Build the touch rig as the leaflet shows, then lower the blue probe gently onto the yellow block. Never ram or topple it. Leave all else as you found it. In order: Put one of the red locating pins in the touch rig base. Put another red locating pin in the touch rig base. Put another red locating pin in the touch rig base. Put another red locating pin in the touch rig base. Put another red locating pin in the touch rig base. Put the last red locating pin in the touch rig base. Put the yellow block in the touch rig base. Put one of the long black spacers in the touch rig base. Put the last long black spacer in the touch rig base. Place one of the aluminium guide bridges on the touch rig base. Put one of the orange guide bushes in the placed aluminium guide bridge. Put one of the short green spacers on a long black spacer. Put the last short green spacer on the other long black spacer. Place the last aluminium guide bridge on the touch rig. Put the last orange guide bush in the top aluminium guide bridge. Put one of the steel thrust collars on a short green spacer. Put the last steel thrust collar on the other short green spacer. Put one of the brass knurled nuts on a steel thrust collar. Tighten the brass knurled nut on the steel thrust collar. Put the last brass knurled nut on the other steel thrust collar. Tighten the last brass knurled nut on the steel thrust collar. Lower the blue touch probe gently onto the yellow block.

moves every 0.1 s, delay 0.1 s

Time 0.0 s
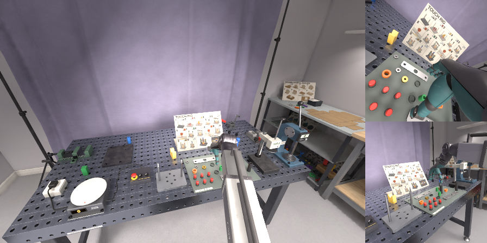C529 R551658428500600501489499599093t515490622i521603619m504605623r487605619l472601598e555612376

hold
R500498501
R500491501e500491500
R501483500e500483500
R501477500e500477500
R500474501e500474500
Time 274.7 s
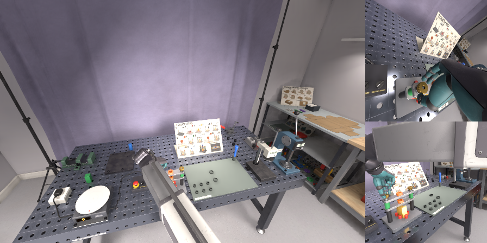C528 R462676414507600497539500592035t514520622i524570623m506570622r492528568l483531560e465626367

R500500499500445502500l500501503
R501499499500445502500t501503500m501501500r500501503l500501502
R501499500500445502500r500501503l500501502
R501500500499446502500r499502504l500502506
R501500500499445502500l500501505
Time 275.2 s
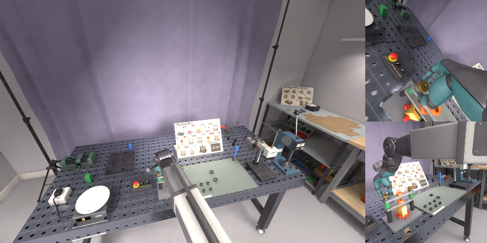C528 R461676413507600504442501581035t515522622i524572623m506572623r492530575l482531566e487626368

R501499500499445502500
R501499501499445502500
R501499501499445502500
R502499501499444502500
R502498501498445502500
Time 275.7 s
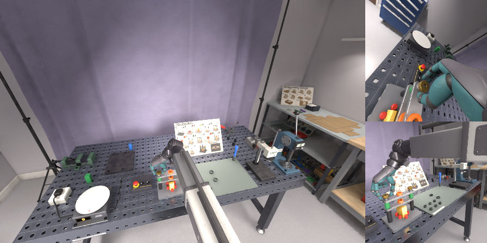C528 R461676413501600508400502492035t515523622i524572623m507572623r491531579l482532570e496626391

R502498501498445501500
R501499501498449501500
R501499501498468501500
hold
R501499500499497501500
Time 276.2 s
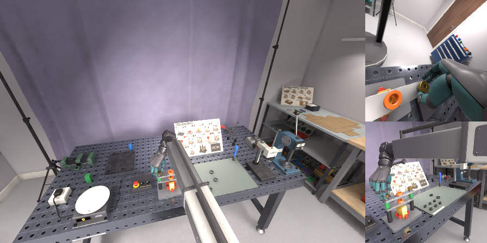C528 R462676412495600505443501418035t515523622i524572623m507572623r491531579l482532570e485626411

hold
hold
R501499501t500501500i500497500m500498500
Rt500505500i500494500m500495500
Ri500494500
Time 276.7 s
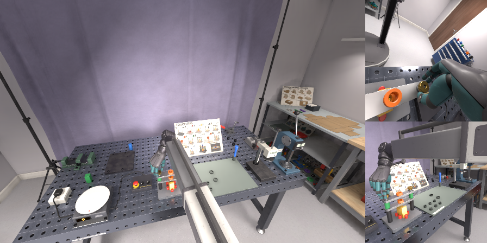C528 R462676412494600504445500416033t515523622i524571623m507571623r491531579l482532570e485627412

Rt500504500i500494500m500495500
Rt500499500i500494500m500495500
Rt499500500i500497500m500499500
Rt500508498i499496499m499497499r500500498
R501500501500504500500t501516495i499494498m499494497r501499496l501499497
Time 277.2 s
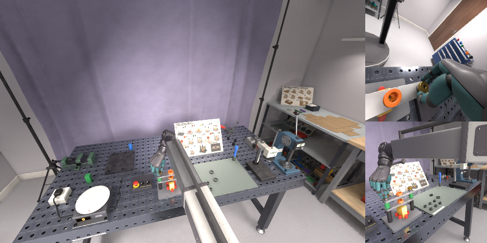C528 R462676412494600504445500416026t515525622i524565623m507567623r491531579l482532570e485627412

R500501501500523500500t502520494i498491498m499491497l501499496
R500500500501543500500m500492497r500499496l502499496
R500500500501552500500i498489498m500492497r500499496l502499496
R499500501500554500500m500491497r500499496l501499496
R499500502500554500500r500499496l501499496
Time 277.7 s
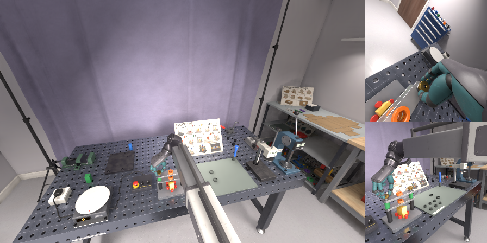C528 R461676413499600506403500477023t515528622i524565623m506566623r492530573l484530564e495627396

R500501502501554500500m500492497r500499496l501500497
R500501502502553499500r500499496l501500497
R501501502501553499500
R501501503501554500500r500499496l500500498
R501501503501554499500
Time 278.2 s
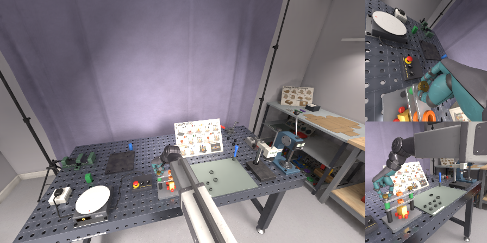C528 R461676413505600504423501564023t516527622i524565623m506566623r492529569l484530559e493626375

R502501502501554499500r500500496l500501499
R502501503501554499500
R503500503501554499500
R503500503501555498500t500518494r500500497l500501500
R503500502500555498500
